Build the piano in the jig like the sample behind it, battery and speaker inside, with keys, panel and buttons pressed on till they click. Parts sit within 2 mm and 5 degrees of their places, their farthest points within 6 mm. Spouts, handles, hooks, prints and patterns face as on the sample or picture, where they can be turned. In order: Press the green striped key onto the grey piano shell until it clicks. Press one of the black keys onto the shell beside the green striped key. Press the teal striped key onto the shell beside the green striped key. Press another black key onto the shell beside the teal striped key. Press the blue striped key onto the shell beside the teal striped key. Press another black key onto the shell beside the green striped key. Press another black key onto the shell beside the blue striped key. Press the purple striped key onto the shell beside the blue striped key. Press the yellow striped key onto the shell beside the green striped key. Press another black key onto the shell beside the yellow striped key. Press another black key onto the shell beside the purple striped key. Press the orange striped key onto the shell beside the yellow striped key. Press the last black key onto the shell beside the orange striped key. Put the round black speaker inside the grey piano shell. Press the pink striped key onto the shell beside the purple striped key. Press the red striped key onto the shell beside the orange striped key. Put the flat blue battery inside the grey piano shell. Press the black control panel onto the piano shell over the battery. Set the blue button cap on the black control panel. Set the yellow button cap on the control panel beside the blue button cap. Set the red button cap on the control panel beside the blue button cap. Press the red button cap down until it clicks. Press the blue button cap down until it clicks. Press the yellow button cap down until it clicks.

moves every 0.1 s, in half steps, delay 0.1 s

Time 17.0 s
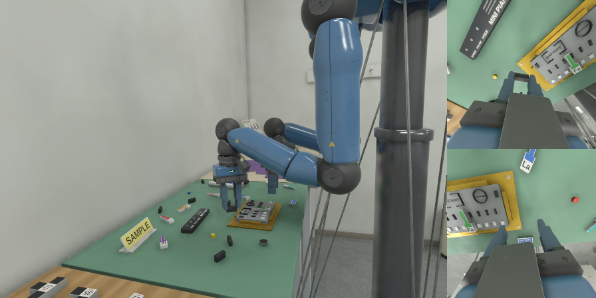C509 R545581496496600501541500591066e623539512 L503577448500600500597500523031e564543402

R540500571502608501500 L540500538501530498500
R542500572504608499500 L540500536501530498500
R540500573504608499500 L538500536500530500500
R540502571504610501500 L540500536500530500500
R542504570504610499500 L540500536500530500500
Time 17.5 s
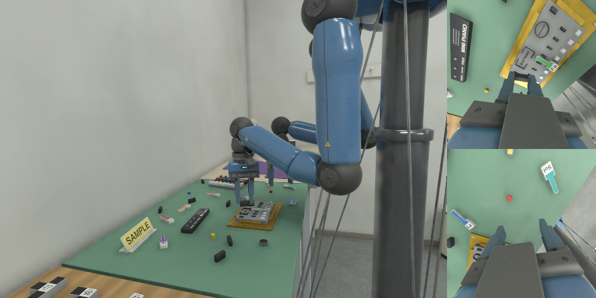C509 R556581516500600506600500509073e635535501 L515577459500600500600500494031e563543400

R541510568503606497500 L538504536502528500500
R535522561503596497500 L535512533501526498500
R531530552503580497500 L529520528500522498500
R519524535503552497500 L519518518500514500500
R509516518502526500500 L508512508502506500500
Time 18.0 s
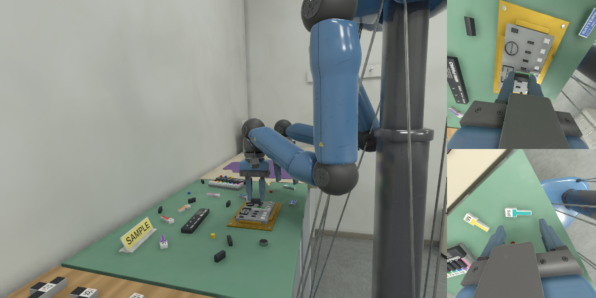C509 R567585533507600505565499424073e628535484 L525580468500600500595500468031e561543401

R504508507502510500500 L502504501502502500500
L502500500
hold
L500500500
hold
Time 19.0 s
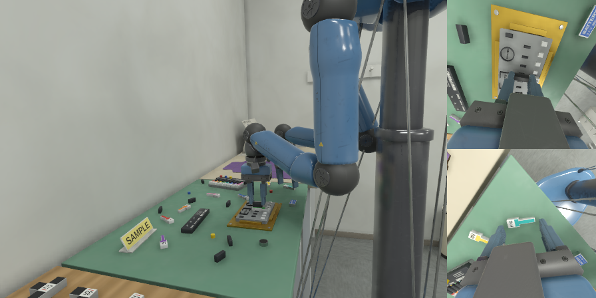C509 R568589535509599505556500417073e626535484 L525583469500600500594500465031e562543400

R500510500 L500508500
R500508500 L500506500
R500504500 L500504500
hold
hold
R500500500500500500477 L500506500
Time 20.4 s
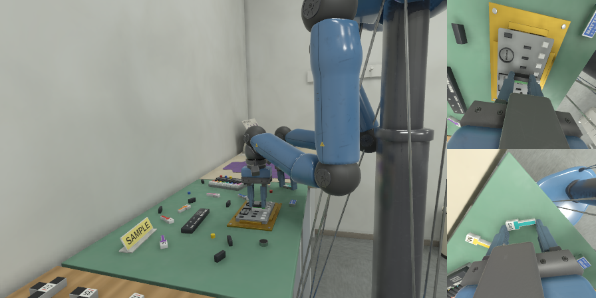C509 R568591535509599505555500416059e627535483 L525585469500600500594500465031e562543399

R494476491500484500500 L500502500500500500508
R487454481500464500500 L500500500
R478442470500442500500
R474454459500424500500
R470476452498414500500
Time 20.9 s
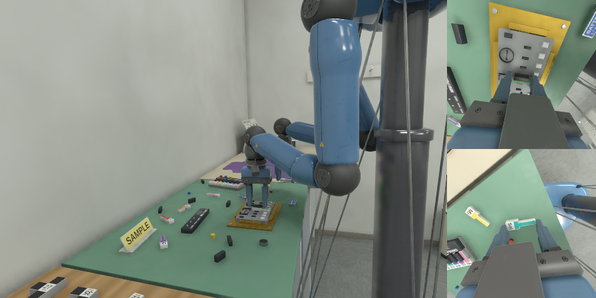C509 R564581530506599509580500441059e630534487 L525585469500600500594500465039e562543399

R467492450498412500500 L500498500
R465498449498412500500 L498494500
R467500448500410500500 L496482501500498500500
R467500448500410500500 L488472503500492500500
R467500448498410500500 L463478509500476500500
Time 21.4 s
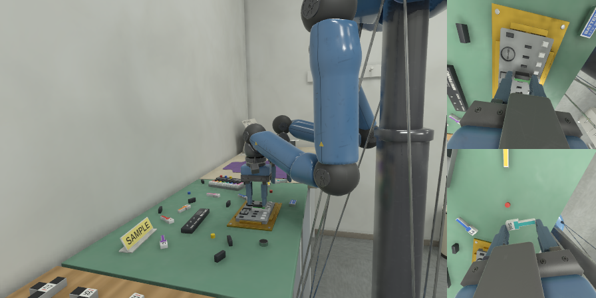C509 R555579516498599511597500523059e635534502 L525583469500600500594500466039e562543400

R467500448498410500500 L435490514498460500500
R466500446498410500500 L408498520498442500500
R468500446500410500500 L391500524500428500506
R469500448500410500500 L383500526500424500500
R469500448500410498500 L381500527500424500500
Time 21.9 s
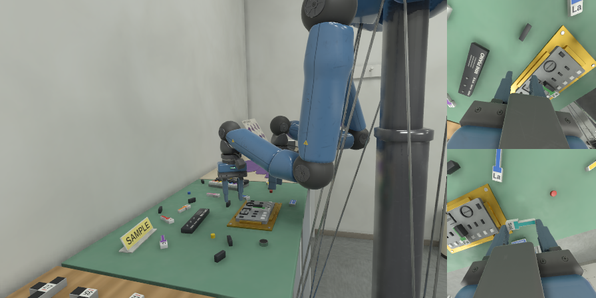C509 R546579501491599505545500589059e630537512 L502581474500600500599500517039e553543413

R468500446500410498500 L379498527500424502500
R470500445498410500500 L380498525500422502500
R470498445498410500500 L381500527500422502500
R471500447500410500500 L381500527500422502500
R471500447500410500500 L381504527500422502500
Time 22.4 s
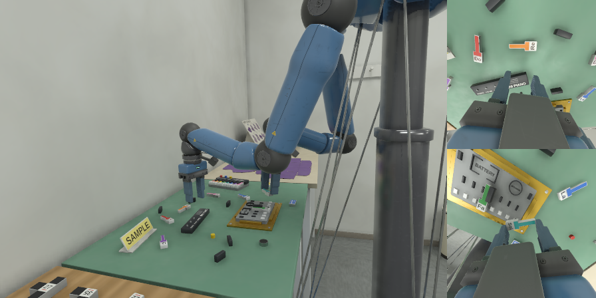C509 R538579486491600496460500592059e618540513 L469581481501600500561500579045e531535429

R471500449498412500500 L385510526500426500500
R475506455498422500500 L399520525500434500500
R481512463500436500500 L414526521500444502500
R488510474500456500500 L442524514500462502500
R495508487500476500500 L471516507500480502500
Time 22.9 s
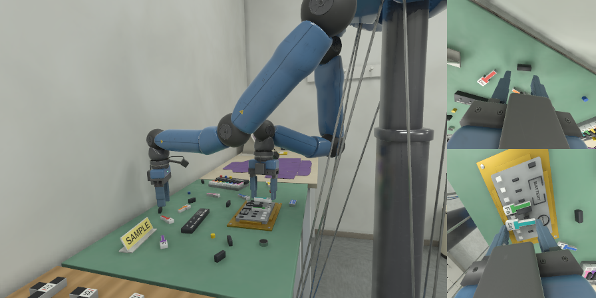C509 R531581474496600491409500542059e605543510 L441585487501600500504500600045e507518441

R499504494500490500500 L491508504500492502500
hold
hold
hold
R500504502 L500504502
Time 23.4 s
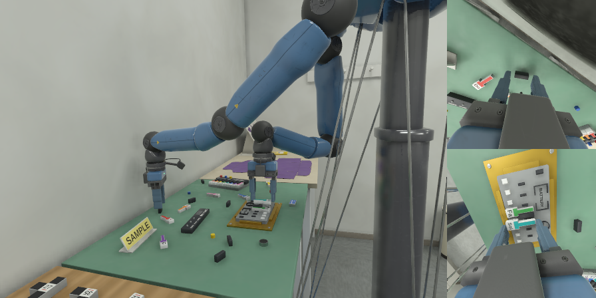C509 R531582472497600491406500535059e603543509 L438587488500600500498500600045e503513444

R499510502500498500500 L500506502
R498512500 L500508502
R500512498 L502510500500502502500
R501512498 L502508500
R500510498 L500506500500500500477
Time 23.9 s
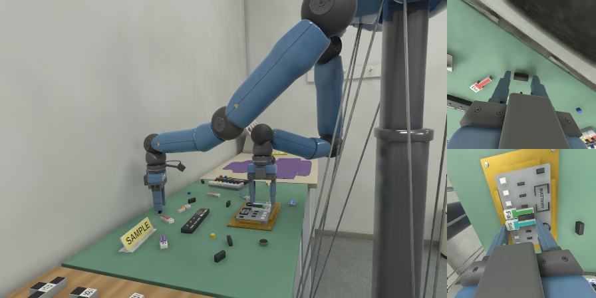C509 R530585472497600491406500535059e604543509 L439589488500600500499500600045e503513444

R500510500
R500510500 L500500500
R500510500
R500510500
R500514500
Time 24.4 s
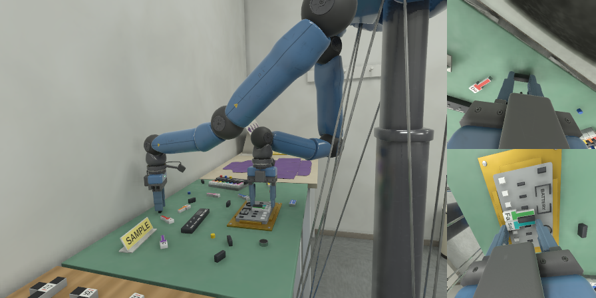C509 R530587472497599490406501534059e604543509 L439590488500600500499500600031e503512444

R500516500
R500518500
hold
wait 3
L496500499
hold
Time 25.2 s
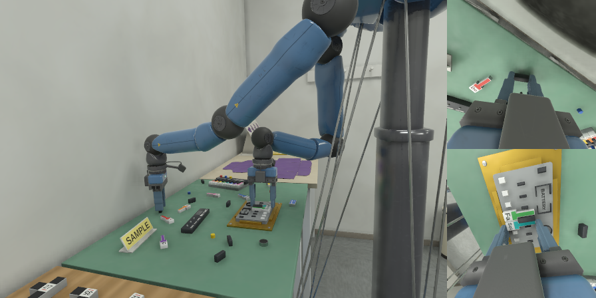C509 R530587472496599490406500534059e604543509 L439590488500600500499500600031e503512444

hold
hold
R500510500502500500510 L498490500
R500504500502500500508 L498476500
R500502500 L500456500
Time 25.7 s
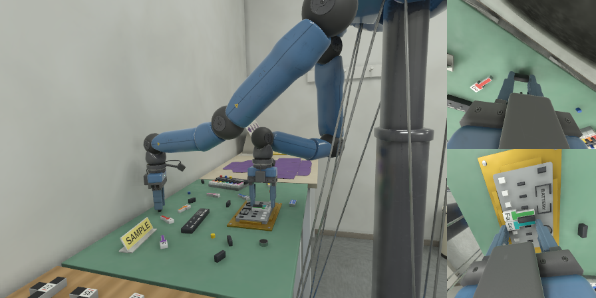C509 R530587472496599490406500534059e604543509 L438588488500600500499500600031e503512444

L506442499500502500500
L522454497500512500500
R500500500 L540474494500526498500
L567492490500542498500
R500494500 L591500484500558500500
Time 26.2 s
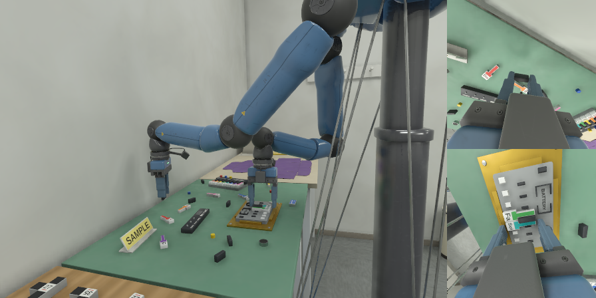C509 R530587472496600491406500534066e604543510 L445577487500600500513500599031e508519441

R499478504500502500500 L607502482498566500500
R497464513500506500500 L613502483498570499500
R490470542502516500500 L613502483500570498500
R481484573505528497500 L611502481500570498500
R473496601507540496500 L611502481500570498500
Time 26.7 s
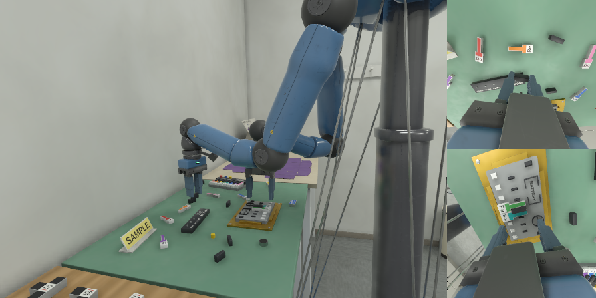C509 R528581479496600492410500543067e604543509 L474577482499600500569500572031e530535431

R467504619507548496506 L611502483500570498500
R468516623507550494500 L611502483498570499500
R471526616507546494500 L611504483498570500500
R478528588505536497500 L613504483500570500500
R486522553506522499500 L609506484500570498500
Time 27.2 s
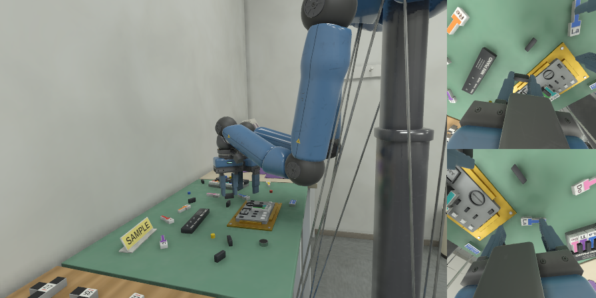C509 R520585510499600498436501576073e599543506 L505577478499600500599501513031e549542418

R494514524504510499500 L599514484500562498500
L583522486500552498500
R498500500 L553520491500534498500
L526514496500518498500
L510506500
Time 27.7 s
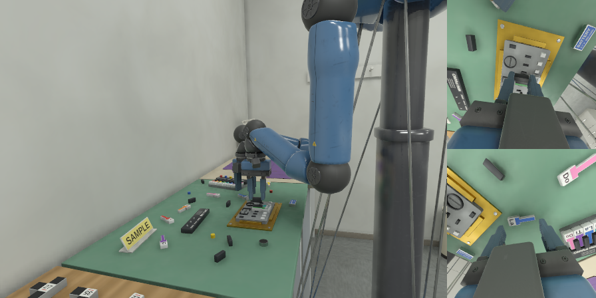C509 R519587514500600500441500581073e597543506 L526581474500600500594500467031e559543405

L502502501
hold
hold
hold
hold
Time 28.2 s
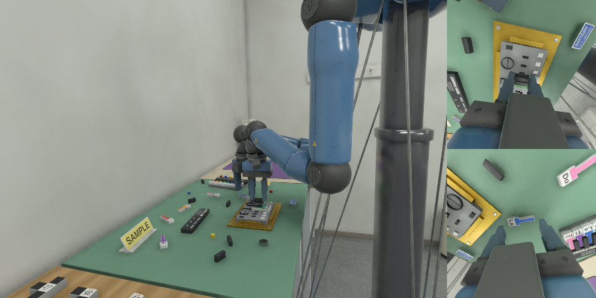C509 R519587515500600500441500581073e597543506 L527581474500600500594500465031e559543404

L502500500
hold
L502500501
hold
hold
hold
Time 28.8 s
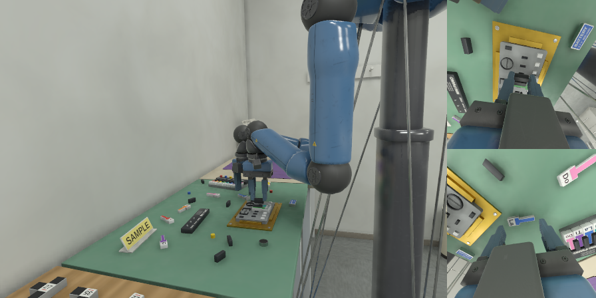C509 R519587515500600500441500581073e597543506 L527581474500600500594500465031e559543404

R500504502 L500502498
R500510502 L499506496502502500500
R500516500 L499510494
R500518500 L499512496
R500514500 L500512498
R500510500500502500477 L500510500
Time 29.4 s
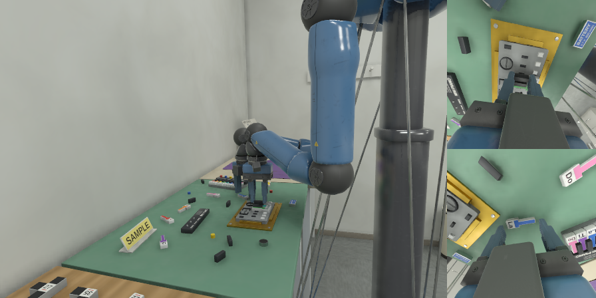C509 R519590515500600500441500581073e598543506 L527584473500600500594500465031e560543403

L500510500
L500510500
L500512500
L500514500
L500516500
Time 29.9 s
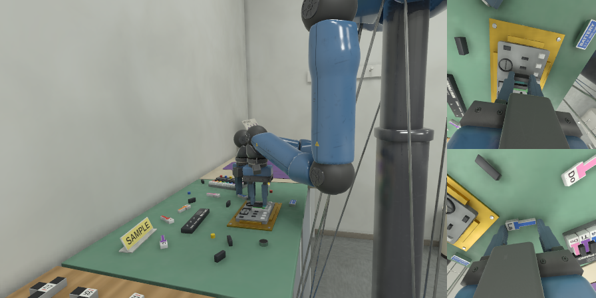C509 R519592515500600500442500581059e598543506 L527585473500600500594500465031e560543402

hold
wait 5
R497500503
hold
hold
hold
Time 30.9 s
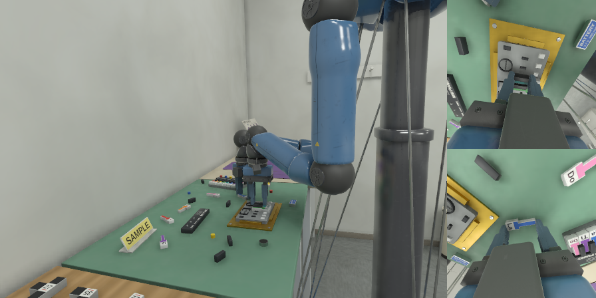C509 R519592515500600500442500581059e598543506 L527585473500600500594500465031e560543403

R500490500 L500508498500500500510
R500476500 L500502498500500500508
R498454500
R498440500 L500500500
R500454500
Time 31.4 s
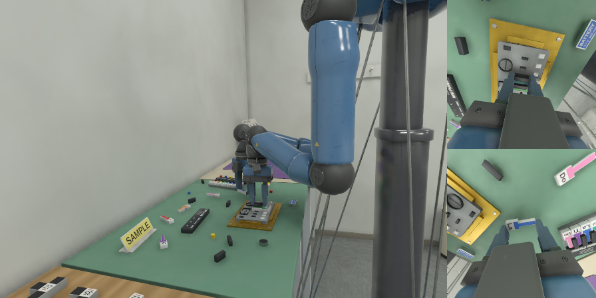C509 R519584515499600500442500581059e597543506 L527585473500600500594500465031e560543402

R502476500
R500490500
R500496498500498500500 L500494498
R502500491500496500500 L495482489500496500500
R508500482500492500500 L488472476500488500500
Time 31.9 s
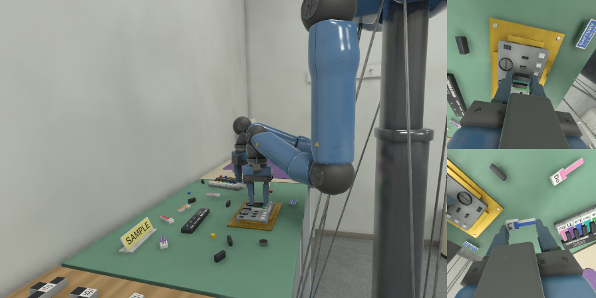C509 R519579515500600500441500581059e595543506 L527584473500600500594500465039e560543402

R513500468500486500500 L476478450500474500500
R516500455500480500500 L465490422498462500500
R518500448500478500500 L454496404498454500500
R520500446500476500500 L450500395500448500506
R520500446500476500500 L449502393500448500500
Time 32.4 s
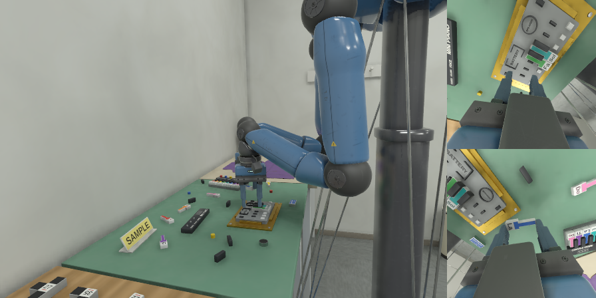C509 R523579504500600500428500570059e599543506 L518580454500600500600500497039e566542396

R520500446498476500500 L447500393498448500500
R520500446498476499500 L447500391498446500500
R520502446500476498500 L447502391499446502500
R517502444500476500500 L447506391499446502500
R518502446498476500500 L447510393498448500500
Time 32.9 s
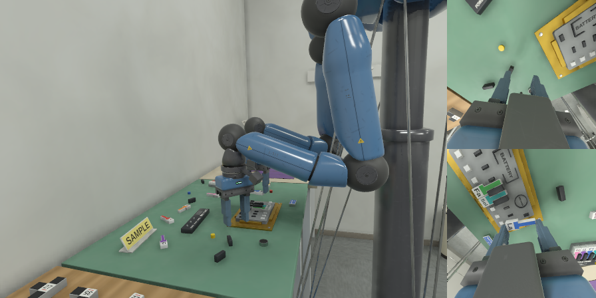C509 R528579488500600501414500551059e602543508 L503581424500600501589499546045e577541398

R517506453498478500500 L452520403496454501500
R515512459500482500500 L460530419496460501500
R508512473500488500500 L475526446498474500500
R503508487 L485516473498486500500
R503504495 L493508489
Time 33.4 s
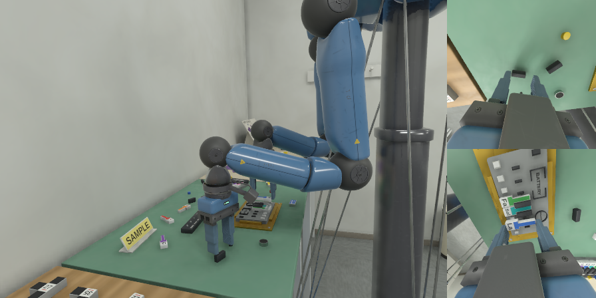C509 R532581478500600500407499536059e603543509 L493586403500600501567499574045e572542406

R502502500
hold
hold
R500504500500498498500 L500502500
R500508500 L500506500500502500500
R500510500500498500500 L500510502
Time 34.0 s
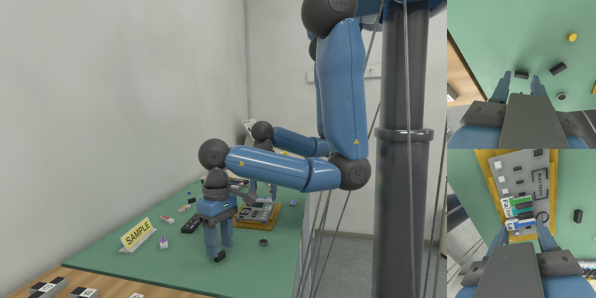C509 R532582477500600500407500536059e603543509 L493587403500600500566500575045e571542406

R500512498 L500510502
R500512498 L500508500
R500512500 L500506500500500500477
R500510500
R500510500
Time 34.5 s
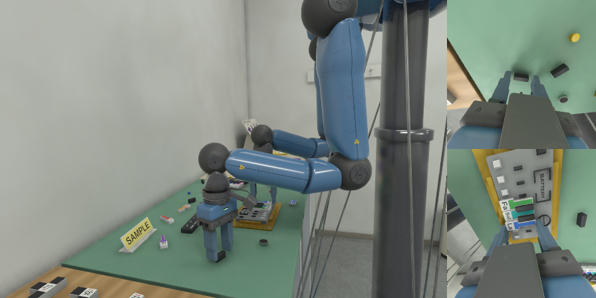C509 R532586477500600500406500535059e603543509 L493590403500600500567500575045e572542406

R500510500 L500500500
R500510500
R500514500
R500516500
R500518500
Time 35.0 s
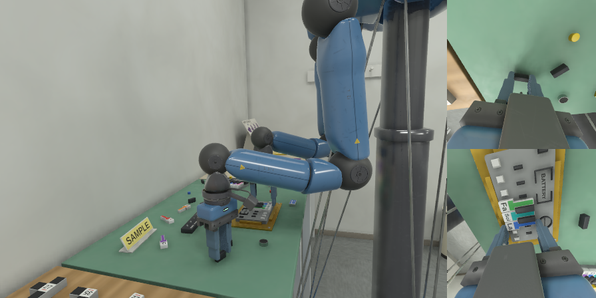C509 R532587477500600500406500535059e604543509 L493590403500600500567500575031e572542406

hold
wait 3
L496500499
hold
hold
hold
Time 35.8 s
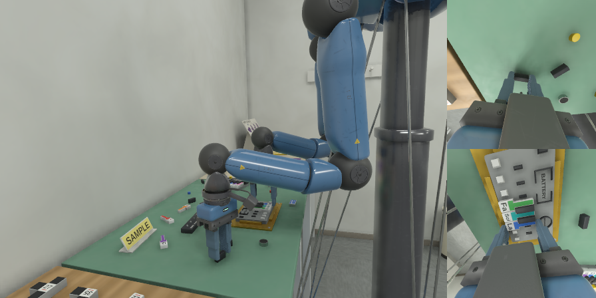C509 R532587477500600500406500535059e604543509 L493590403500600500567500575031e572542406

R500510500500500500510 L498490500
R500502500500500500508 L499476502500502500500
L502456510500506500500
L509442520500510500500
L515452529500516500500
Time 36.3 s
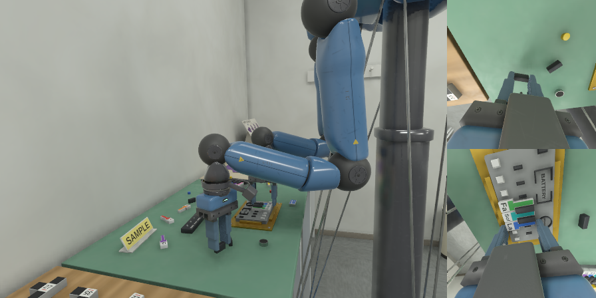C509 R532587477500600500406500535068e604543509 L493583404500600500569500573031e571542406

R500498500 L519474537500522500500
L520490540502522500500
R500494500 L520498540502522500500
R500478500 L520500538500524500500
R497464505500502500500 L520500540500524500500
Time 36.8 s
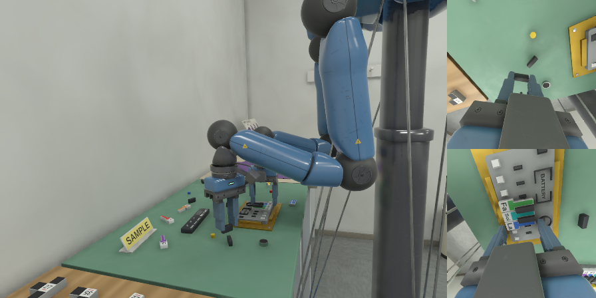C509 R532586477500600500406500535067e604543509 L498577415500600500582500557031e574542403

R488470519500506500500 L520500540500522500500
R476482539502510500500 L520500540502522500500
R460492565502516500500 L520500540502522500500
R447498589500522500500 L520500540500524500500
R440502601500524500500 L520500540500524498500
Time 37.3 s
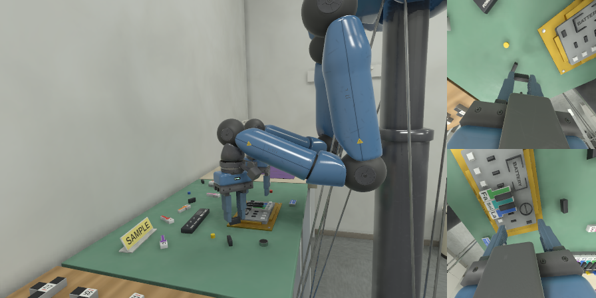C509 R525580488500600500410500544067e601543507 L504577426499600500593501537031e576541399

R435502606500526500500 L520500540500522498500
R434500609502528500500 L520502540502522500500
R436500608502528500500 L520502540502522500500
R436500608502526501500 L522500540500522500500
R436500608502526501478 L523498542500524500500
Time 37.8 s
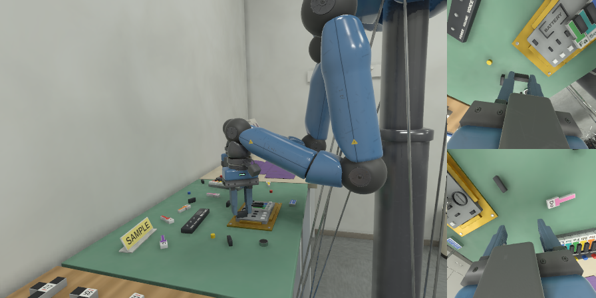C509 R508581518501600499424501565067e586542507 L510577437500600500599500516031e574541396

R436500608502528501500 L521498542502524500500
R435500606502528500500 L518500541502522500500
R434500609500526500500 L520500540500522500500
R434498609500526502500 L520500540500522500500
R434498609502528501500 L520500540501524498500
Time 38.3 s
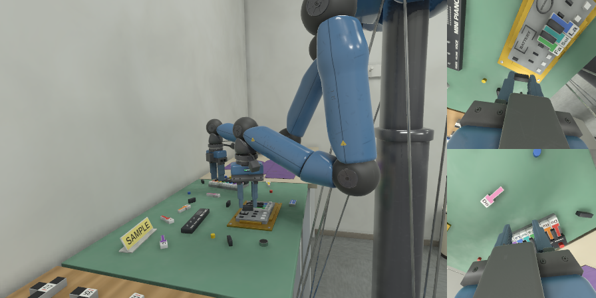C509 R490581548500600499444501583045e565536518 L516577449499600500600501494031e570542394

R435500606502528501500 L520500540501524498500
R438504601502526501500 L522502540500522500500
R444510592502522500500 L522504538500522500500
R458520566500516500500 L517512535500520500500
R473528540500510502500 L515520529502516500500
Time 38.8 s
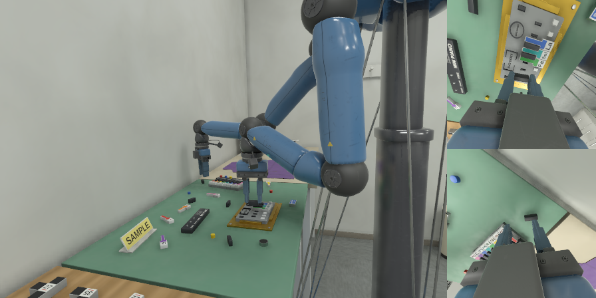C509 R474582575501600499464501593045e544521535 L521578460500600500596500472031e565542397

R488524517 L511518518502510500500
R497514503502502501500 L506510509500506500500
L503504503
R500502498
hold
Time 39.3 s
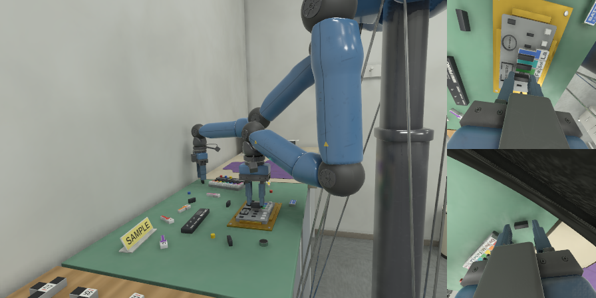C509 R471587579500600500468500595045e540515539 L523582464500600500594500465031e563543398

hold
hold
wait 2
R502498500 L502498500
hold
L502500500
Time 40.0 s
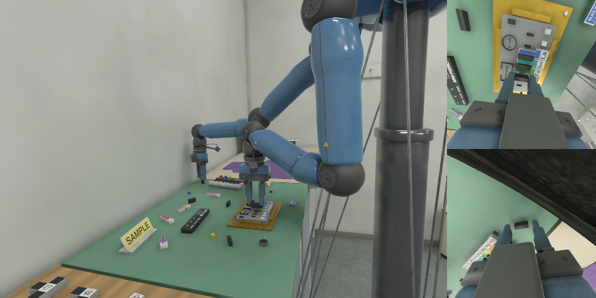C509 R471587579500600500468500595045e540515539 L523581464500600500594500465031e563543398

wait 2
R501502498 L500504500
R504506499 L502508500500502500500
R504508499 L502510500
R502510500 L500510502
R502510500 L500510502
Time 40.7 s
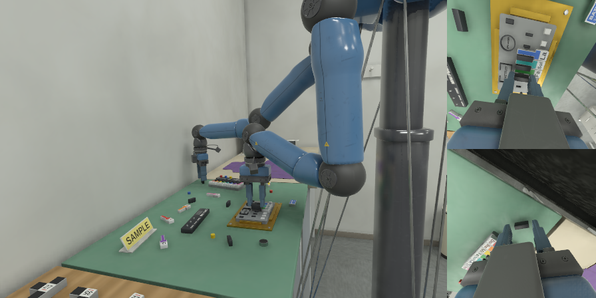C509 R472588578500600500468500595045e540515539 L524583464500600500593500464031e564542397

R500506500500500500477 L500510500
L500510498
L500510500
L500514500
L500516500
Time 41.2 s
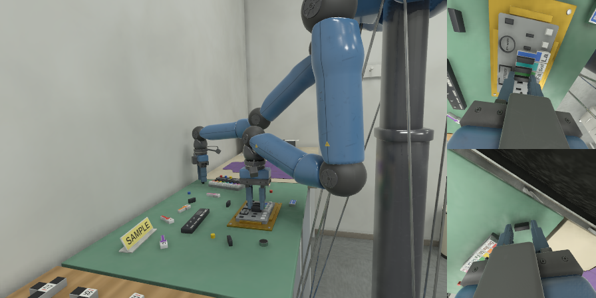C509 R472590578500600500468500595032e540515539 L524585464500600500593500464031e564542397

hold
L500518500
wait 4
R497502503
hold
hold
